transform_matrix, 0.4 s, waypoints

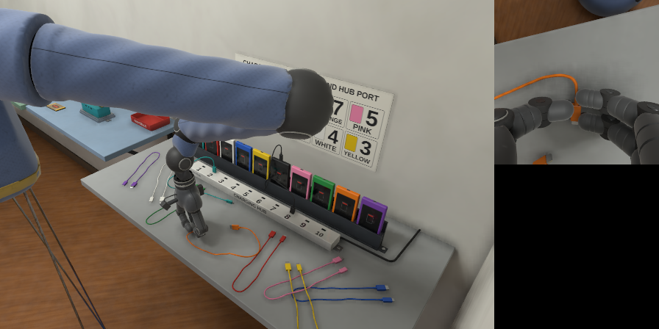R 504 -228 868, 6 -7 -100, 17 98 -6, 3, tips 0 -15 158, 15 8 161, -15 13 160. Base. Camera 39 -950 1661, 58 61 -54, 73 -69 1
matrix: -0.984 0.169 0.058 0.504 0.165 0.984 -0.074 -0.228 -0.069 -0.063 -0.996 0.868; gripper: 0.003; thumb: 0.000 -0.015 0.158; index: 0.015 0.008 0.161; middle: -0.015 0.013 0.160
base: 0.000 0.000 0.000

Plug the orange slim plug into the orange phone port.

matrix: -0.966 0.234 0.111 0.522 0.235 0.972 -0.004 -0.262 -0.109 0.023 -0.994 0.948; gripper: 0.000; thumb: 0.000 -0.004 0.152; index: 0.015 -0.001 0.155; middle: -0.015 0.003 0.155
